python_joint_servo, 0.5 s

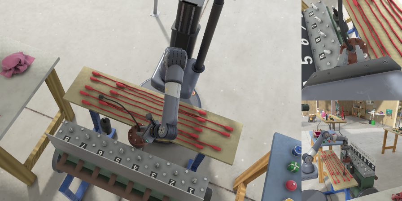R joints -15 46 59 -36 94 119, 576 6 119, -11 -64 -76, -99 17 0, 27. Torso joints 375. Base. Camera 1100 217 1419, -47 -15 -87, -37 93 4
arm.servo_j([-0.268, 0.804, 1.023, -0.628, 1.641, 2.070])
arm.gripper.move(0.027)
torso.move(0.375)
base.move(0.000, 0.000, 0.000)

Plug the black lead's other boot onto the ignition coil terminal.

arm.servo_j([-0.289, 0.784, 0.965, -0.600, 1.706, 2.044])
